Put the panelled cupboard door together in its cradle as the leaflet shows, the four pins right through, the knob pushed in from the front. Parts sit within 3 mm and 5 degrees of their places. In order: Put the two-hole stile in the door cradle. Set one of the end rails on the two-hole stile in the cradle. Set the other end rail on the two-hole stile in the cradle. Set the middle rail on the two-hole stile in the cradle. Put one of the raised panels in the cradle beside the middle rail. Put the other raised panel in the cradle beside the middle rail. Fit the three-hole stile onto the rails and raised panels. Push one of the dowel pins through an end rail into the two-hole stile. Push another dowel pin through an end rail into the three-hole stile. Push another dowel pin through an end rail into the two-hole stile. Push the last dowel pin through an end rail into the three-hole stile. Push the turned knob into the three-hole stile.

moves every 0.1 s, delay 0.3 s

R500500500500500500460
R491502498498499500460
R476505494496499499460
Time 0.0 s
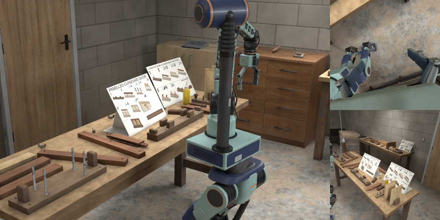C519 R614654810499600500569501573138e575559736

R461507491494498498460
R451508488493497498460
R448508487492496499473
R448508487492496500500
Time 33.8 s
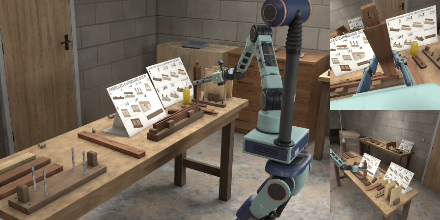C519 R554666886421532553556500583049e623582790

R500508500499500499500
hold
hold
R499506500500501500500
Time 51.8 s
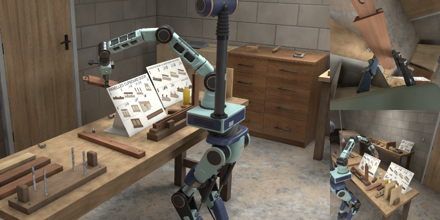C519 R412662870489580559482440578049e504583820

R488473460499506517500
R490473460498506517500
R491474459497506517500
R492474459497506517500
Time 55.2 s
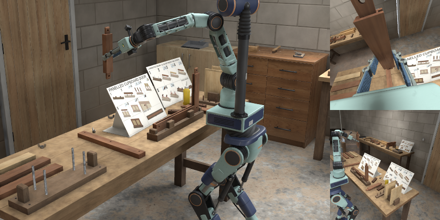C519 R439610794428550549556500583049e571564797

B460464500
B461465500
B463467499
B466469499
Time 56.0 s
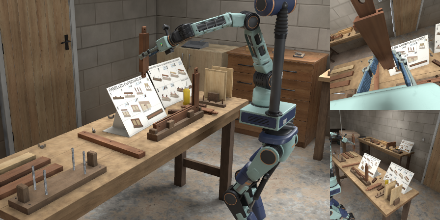C519 R484610801428550549556500583049e616564803

B486487500
B491492500
hold
hold
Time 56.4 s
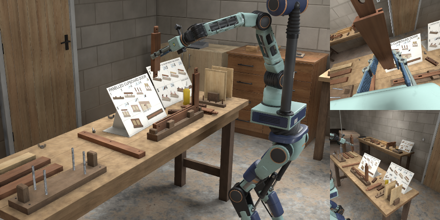C519 R497609802428550549556500583049e627564805

hold
hold
hold
hold
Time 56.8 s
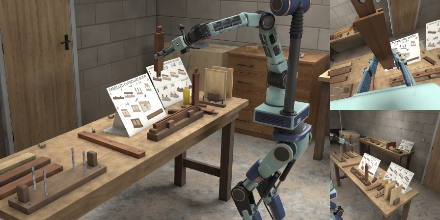C519 R498610803428550549556500583049e628564805

R499513499501502499500
R498528498502503498500
R498539497502501500500
R501544498
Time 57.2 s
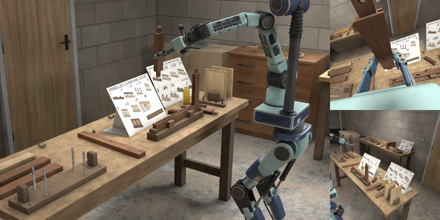C519 R499612803429550550557500582049e627564804

R503546498500498502500
R501548497
R500548497500498501500
R499547498
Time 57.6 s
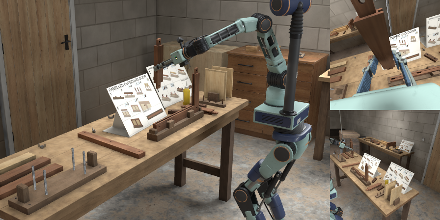C519 R499631802429549551557499582049e624567800

R499546499499499500500
R497543499498499499500
R496537500
R496531502499500499500
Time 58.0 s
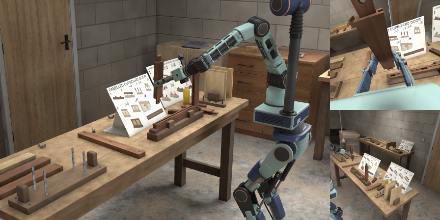C519 R498652801427548549556500583049e619572795

R495526503
R494520504
R496511503
hold
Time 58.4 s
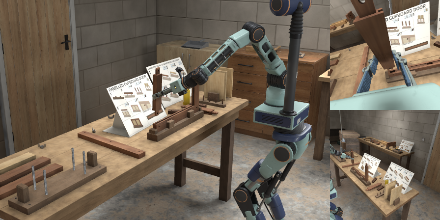C519 R496666802428550548556500583049e613578791

hold
hold
hold
R502503500500500499500
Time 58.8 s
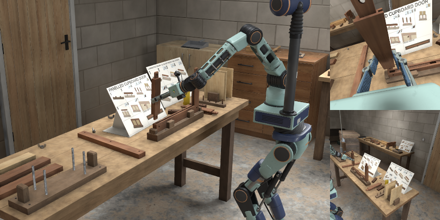C519 R495669802428550548556500583049e611580790

R504507501
R504509501499500499500
R503508501
R502508501500500499500
R501508500
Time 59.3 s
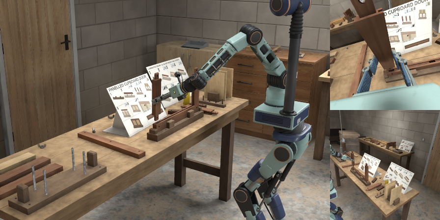C519 R496672802429551548556500583049e611580790

R500507500
R500506500
hold
R500501500
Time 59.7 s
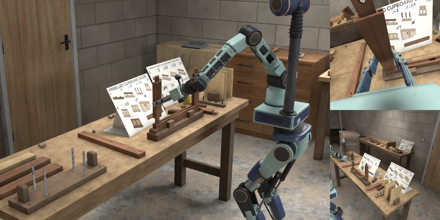C519 R497675803429552548556499583049e610581789

hold
hold
R500506499
R500513499
R500517500
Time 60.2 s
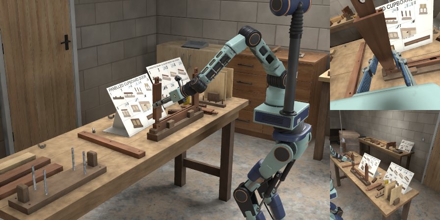C519 R497676803429552548556499583049e609582789

R500515500
R501509500
hold
hold
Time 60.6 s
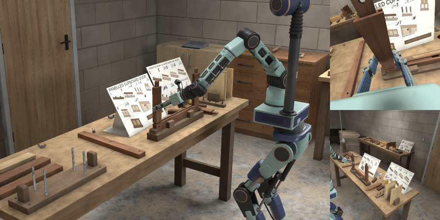C519 R497683803429552548556499583049e607585786

R500503500500500499519
hold
hold
hold
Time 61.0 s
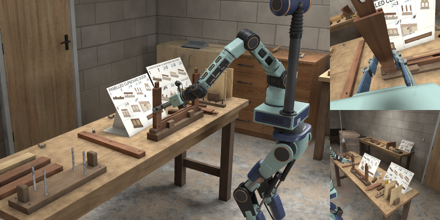C519 R497683803429551548556500583049e607585786

hold
hold
R502498499
R510492493
R520486488
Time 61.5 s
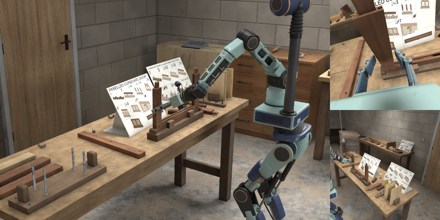C519 R497684803429552548556499583068e607586786

R527483493499500497500
R529484504498501494500
R529486519497502490500
R529487532496503487500
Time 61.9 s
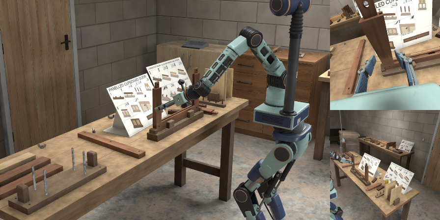C519 R504679800430553547555499583068e613580787

R525489543496503486500
R519492549496503485500
R514493551496503485500
R511492552497502486500
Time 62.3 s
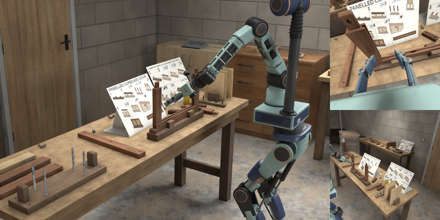C519 R516673812441566546557493582068e621569801

R509491553497501486500
R507490552496501487500
R505491552495501487500
R505491552495500488500
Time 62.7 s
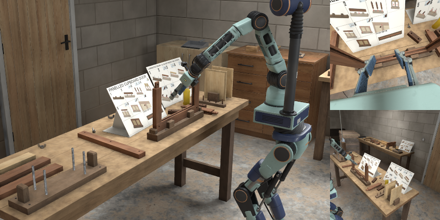C519 R521669834458579544557485581068e623564815

R505493552494499488500
R505493551493499488500
R506495551492499489500
R508497552491498489500
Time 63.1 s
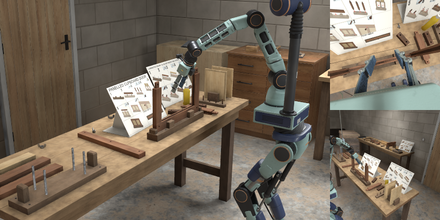C519 R523665857474589537554482582068e620565827

R510499551490498489500
R513502551490498490500
R517507549489498490500
R521510547489498490500
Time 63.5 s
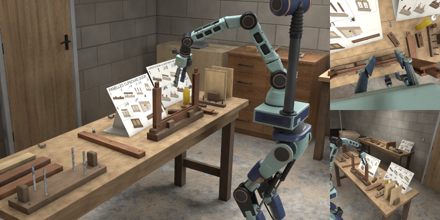C519 R526663880489597524550485585068e614569841

R524515544488499490500
R526519540488500491500
R529525535490500491500
R531530529491501492500
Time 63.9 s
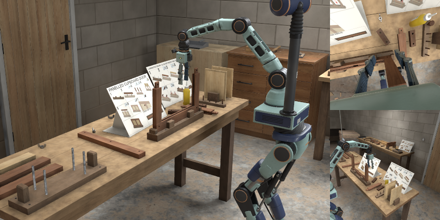C519 R534668900504600506546493589068e608579857

R532535522492502492500
R531539517494503493500
R529542511496504494500
R526543506497504494500
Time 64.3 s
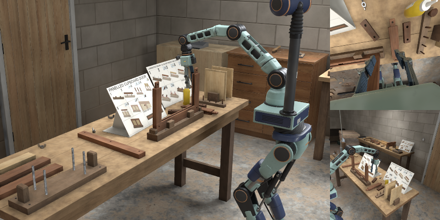C519 R547680914517598491546501589068e605590871

R522543502498503494500
R517540500499503496500
R511533499500502498500
R504526500
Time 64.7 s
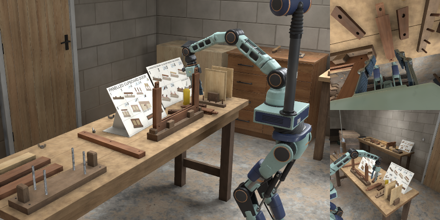C519 R559699917525596484551501586068e604597877

R500515500
hold
hold
hold
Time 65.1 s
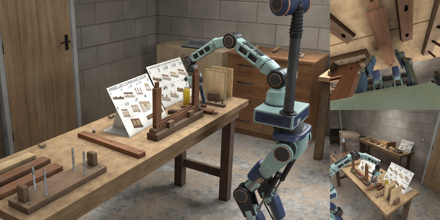C519 R562711917527595483553500585068e602602879

hold
R499499500
hold
R499500500
hold
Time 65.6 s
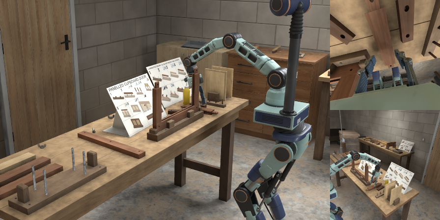C519 R561710917526595484553500585068e602602879

hold
R501506501
R502513502
R503516502
R503515502
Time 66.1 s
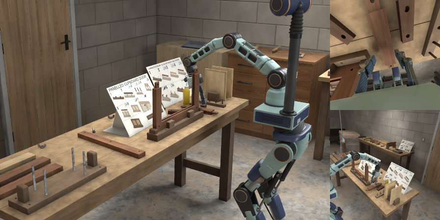C519 R561711917526595484553500585068e602602879

R503514502
R503514502500501500500
R502509501
R500502501500500500500
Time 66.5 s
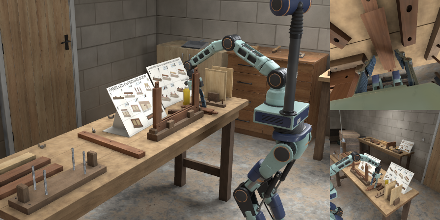C519 R562718918526595484553500585068e601605881

hold
R499500500500500500460
R500500499500500500460
R500500499500500500460
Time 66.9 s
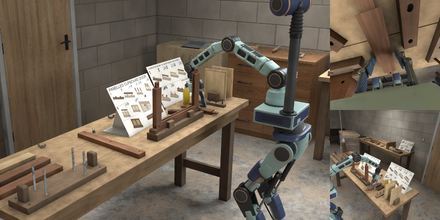C519 R563720918526595483553500585068e601607881

R500500500500500500460
R500500500500500500460
R500500500500500500490
R500500500500500500490
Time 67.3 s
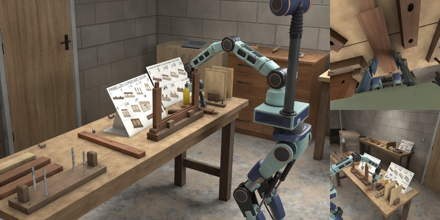C519 R563720918526595483553500585049e601607881

R500500500500500500490
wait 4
R500490498
R500478495
R500467493
R502461490
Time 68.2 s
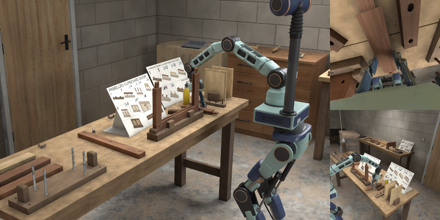C519 R563720918527595483553500585049e601606881

R507455487
R514451484
R519451482
R523454481
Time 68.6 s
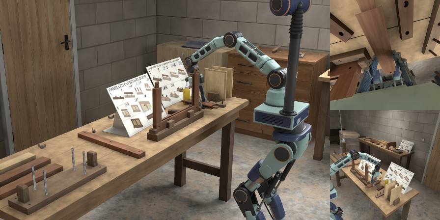C519 R564705915526595484553500585049e606594875

R526456480
R528457479
R529458480
R528462481
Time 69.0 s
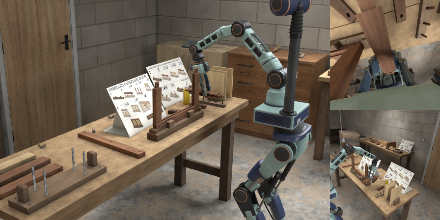C519 R572684907526595484553500585049e617577866

R522469485
R516477489
R508488494
R503496498
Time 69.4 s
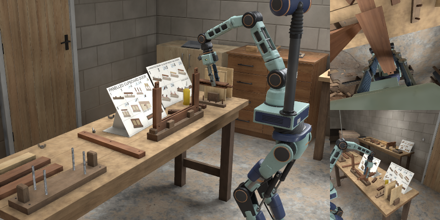C519 R585667898526595484553500585049e629566856

hold
hold
hold
B496495500
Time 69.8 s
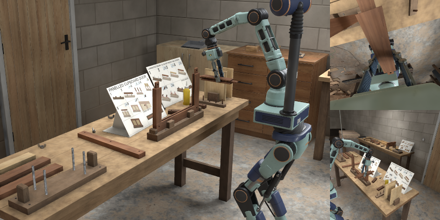C519 R588663896527595483553500585049e631564854

B488487500
B481479500
B478476500
B480478500
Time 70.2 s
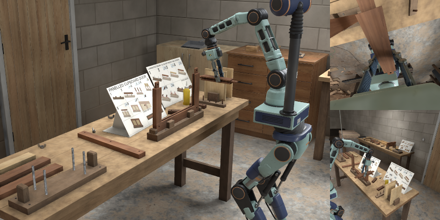C519 R589663896527595483553500585049e634565855

R499500500 B487485500
hold
hold
hold
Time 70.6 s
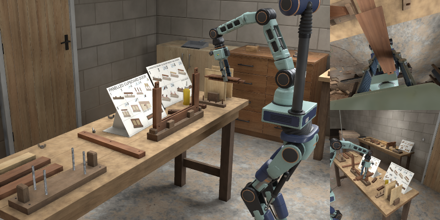C519 R602663900526595483553500585049e646564858

hold
hold
hold
R492487494500501504500
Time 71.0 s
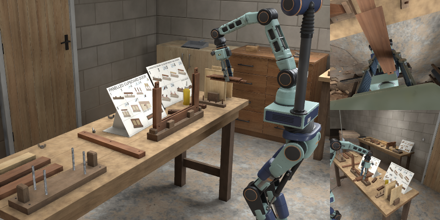C519 R602663900527595483553500585049e646565858

R483475488500501509500
R475467482500501512500
R470466479499501513500
R465467477499501514500
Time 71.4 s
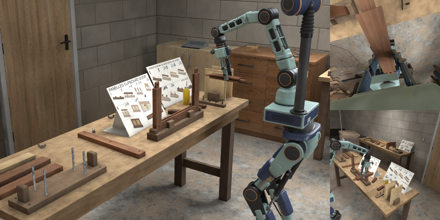C519 R599657897520596483554503584049e649563855

R462470476500500515500
R460475476501499515500
R457479476501499515500
R455485477502499516500
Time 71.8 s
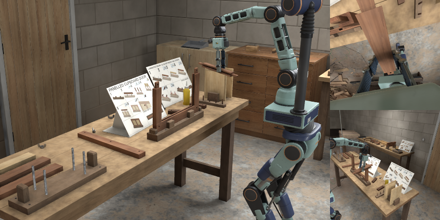C519 R584643887500598482553515584049e654559848

R453490478503499517500
R452496479504499517500
R451501481505499518500
R453507484506499518500
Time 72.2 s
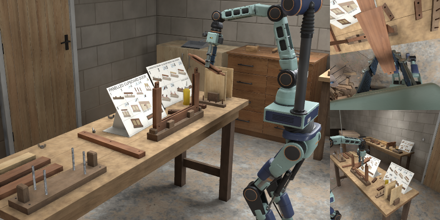C519 R565637877477596485547524585049e657558844

R457512488507500518500
R461516489508500518500
R466519492509501517500
R472522492509503516500
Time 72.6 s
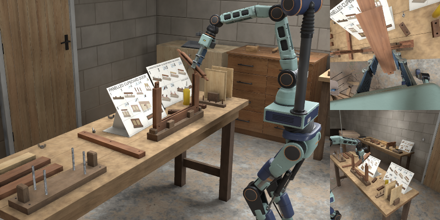C519 R544639869453588492539528588049e656558842

R478523493510504515500
R485522493511504514500
R490520493510505512500
R493517492509504510500
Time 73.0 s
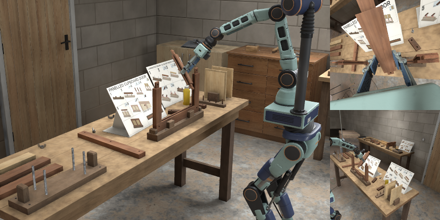C519 R531648865433574505536525590049e655558840

R495513490508504508500
R498510491507504507500e489503483
R499509491508505507500
R499511486510506507500
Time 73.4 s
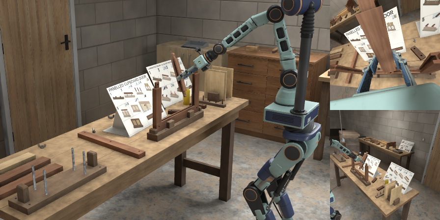C519 R528656861423561519538519591049e650559834

R498511477512508508500
R497511474513509509500
R496512474513509508500
R494512475512508506500
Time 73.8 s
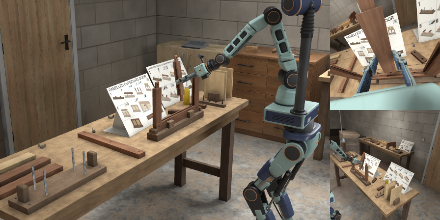C519 R527660855419548535545511589049e643561825

R494512479509507505500
R494516491505503503500
R493519500
R495512503
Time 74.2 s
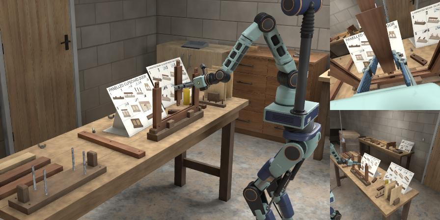C519 R525665845421532552555501583049e630570812

hold
R501499500
hold
hold
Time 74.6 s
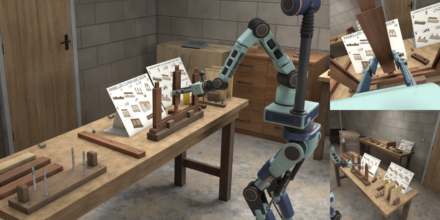C519 R524670845421531553555500583049e625574810

R502503501500501500500
R503506501
R504508501500500499500
R504508501
R502508501
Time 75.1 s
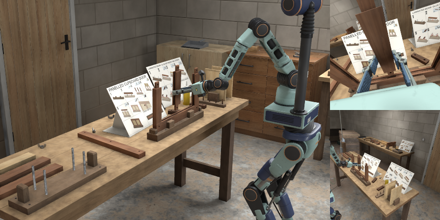C519 R524671845421531553556500583049e624574810

R500507500
R500507500
R500507500
hold
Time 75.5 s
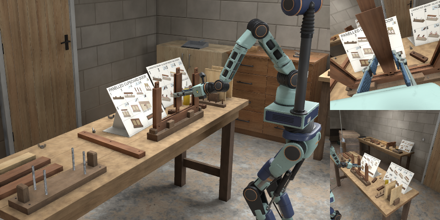C519 R525675846421532553556499583049e622576809

hold
hold
hold
R500507500
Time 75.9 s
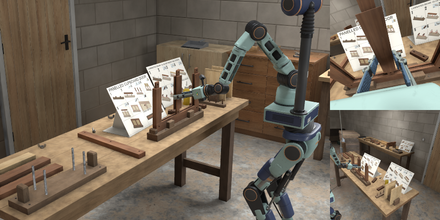C519 R525677846421532553556499583049e621577809

R501514500
R500517500
R500515500
R500509500
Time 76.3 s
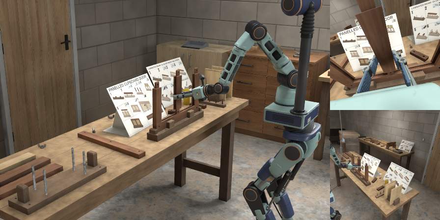C519 R525679846421532553556499583049e619579808

hold
hold
R500502500499500499519
hold
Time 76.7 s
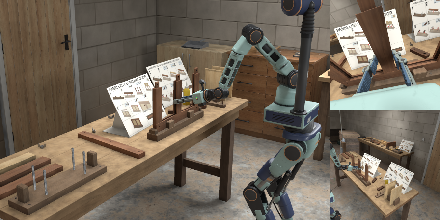C519 R525684846421531553556499583049e616582807

R500501500500500500500
hold
R500500500
hold
